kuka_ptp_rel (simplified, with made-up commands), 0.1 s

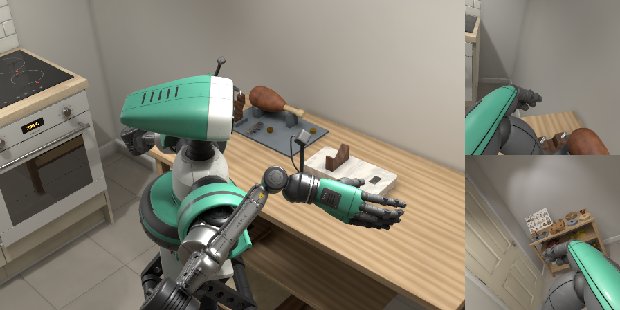R joints 89 123 -33 138 82 -66 119, 347 -399 534, 88 28 -37, 34 -94 8, 96, tips 15 -12 123, 21 106 124, 4 106 125, -13 107 122, -28 104 102. L joints -54 41 72 111 19 -61 123, 228 781 216, 70 44 -56, 52 -85 -2, 96, tips 15 12 123, 21 -106 124, 4 -106 125, -13 -107 122, -28 -104 102. Torso joints 304. Base. Camera -97 -1328 1325, 13 82 -56, 98 -19 -6

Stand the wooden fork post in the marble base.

R: PTP_REL {A1 0.12, A2 0.23, A3 -0.49, A4 0.31, A5 -0.21, A6 0.30, A7 0.15}
L: PTP_REL {A1 -0.12, A2 -0.47, A3 -0.28, A4 0.09, A5 -0.58, A6 0.15, A7 0.88}
SET_torso({t1 1.9})
